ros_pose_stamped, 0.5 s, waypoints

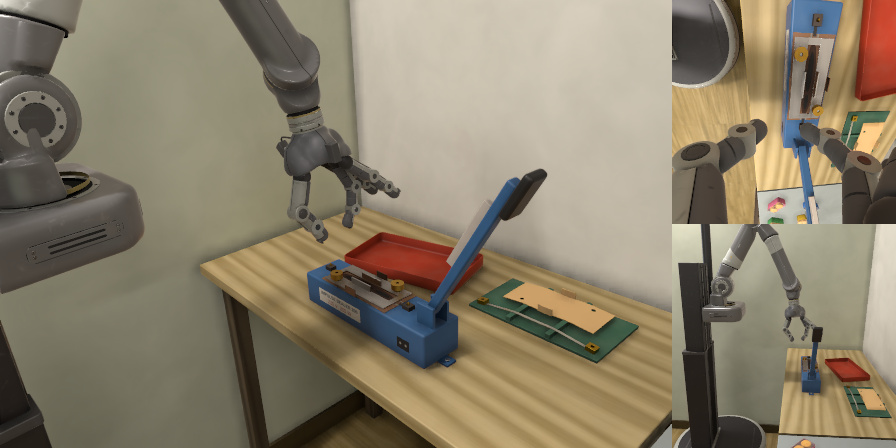R 473 -124 234, 12 -12 -99, 99 -9 13, 37, tips 0 -32 176, 30 125 157, 0 29 178, -30 125 157. Base. Camera -112 -789 593, 61 69 -38, 72 -68 -8
pose: {position: {x: 0.4733, y: -0.1243, z: 0.2342}, orientation: {x: 0.737, y: 0.670, z: 0.006, w: 0.086}}
gripper: {position: 0.0372}
thumb: {thumb_x: 0.0000, thumb_y: -0.0316, thumb_z: 0.1756}
index: {index_x: 0.0303, index_y: 0.1247, index_z: 0.1569}
middle: {middle_x: 0.0000, middle_y: 0.0290, middle_z: 0.1783}
ring: {ring_x: -0.0303, ring_y: 0.1248, ring_z: 0.1566}
base: {forward: 0.0000, left: 0.0000, turn_left: 0.000}

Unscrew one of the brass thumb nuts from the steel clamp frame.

pose: {position: {x: 0.5379, y: -0.0698, z: 0.2366}, orientation: {x: 0.783, y: 0.606, z: 0.085, w: 0.112}}
gripper: {position: 0.0369}
thumb: {thumb_x: 0.0000, thumb_y: -0.0312, thumb_z: 0.1753}
index: {index_x: 0.0303, index_y: 0.1250, index_z: 0.1573}
middle: {middle_x: 0.0000, middle_y: 0.0287, middle_z: 0.1782}
ring: {ring_x: -0.0303, ring_y: 0.1243, ring_z: 0.1563}
base: {forward: 0.0001, left: 0.0000, turn_left: 0.000}
